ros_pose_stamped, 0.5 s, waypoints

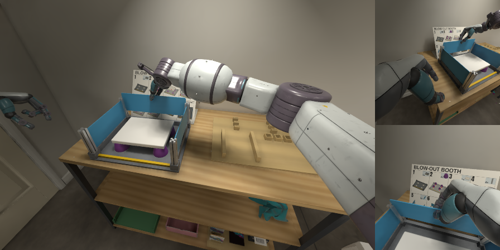R 988 63 188, 22 47 -85, 93 -35 5, 0, tips 21 48 153, 30 67 154, 6 68 154. L 824 522 189, -28 -50 -82, -87 49 0, 25, tips 22 -26 154, 22 -90 155, 9 -54 93. Base. Head -9 36. Camera 233 -13 533, 80 -12 -59, -15 -99 0
right_pose: {position: {x: 0.9883, y: 0.0626, z: 0.1883}, orientation: {x: -0.788, y: -0.552, z: -0.236, w: 0.134}}
right_gripper: {position: 0.0000}
right_thumb: {thumb_x: 0.0215, thumb_y: 0.0481, thumb_z: 0.1527}
right_index: {index_x: 0.0297, index_y: 0.0671, index_z: 0.1543}
right_middle: {middle_x: 0.0055, middle_y: 0.0679, middle_z: 0.1542}
left_pose: {position: {x: 0.8238, y: 0.5218, z: 0.1890}, orientation: {x: 0.484, y: -0.823, z: 0.150, w: 0.256}}
left_gripper: {position: 0.0253}
left_thumb: {thumb_x: 0.0216, thumb_y: -0.0263, thumb_z: 0.1535}
left_index: {index_x: 0.0220, index_y: -0.0896, index_z: 0.1548}
left_middle: {middle_x: 0.0088, middle_y: -0.0544, middle_z: 0.0929}
base: {forward: 0.0000, left: 0.0000, turn_left: 0.000}
head: {pan: -0.150, tilt: 0.629}

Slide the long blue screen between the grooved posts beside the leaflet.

right_pose: {position: {x: 0.9878, y: 0.0626, z: 0.1457}, orientation: {x: -0.788, y: -0.553, z: -0.238, w: 0.132}}
right_thumb: {thumb_x: 0.0225, thumb_y: 0.0553, thumb_z: 0.1505}
right_index: {index_x: 0.0295, index_y: 0.0616, index_z: 0.1523}
right_middle: {middle_x: 0.0057, middle_y: 0.0654, middle_z: 0.1532}
left_pose: {position: {x: 0.8237, y: 0.5217, z: 0.1889}, orientation: {x: 0.484, y: -0.823, z: 0.150, w: 0.256}}
left_gripper: {position: 0.0255}
left_thumb: {thumb_x: 0.0214, thumb_y: -0.0264, thumb_z: 0.1535}
left_index: {index_x: 0.0218, index_y: -0.0896, index_z: 0.1548}
left_middle: {middle_x: 0.0083, middle_y: -0.0545, middle_z: 0.0929}
base: {forward: -0.0001, left: 0.0000, turn_left: 0.000}
head: {pan: -0.153, tilt: 0.629}
